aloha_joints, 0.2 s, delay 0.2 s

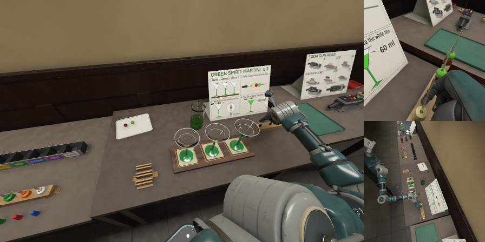R joints 127 131 -118 97 33 -65 91, 230 -735 905, 41 -11 -91, -27 -96 -1, 16, tips 15 25 124, 15 69 126, 7 43 73, -10 41 65, -21 39 59. Torso joints 696. Base. Head -38 46. Camera 113 -56 1419, 55 -42 -72, -61 -79 0
[2.214, 2.293, -2.053, 1.693, 0.583, -1.141, 1.588, 0.17, 0.015, 0.025, 0.124, 0.015, 0.069, 0.126, 0.007, 0.043, 0.073, -0.010, 0.041, 0.065, -0.021, 0.039, 0.059, 0.696, 0.000, 0.000, 0.000, -0.659, 0.798]

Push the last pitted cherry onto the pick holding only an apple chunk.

[2.190, 2.283, -1.994, 1.716, 0.614, -1.184, 1.571, 0.17, 0.015, 0.025, 0.124, 0.015, 0.069, 0.126, 0.007, 0.043, 0.074, -0.010, 0.041, 0.066, -0.021, 0.039, 0.059, 0.696, 0.000, 0.000, 0.000, -0.656, 0.799]
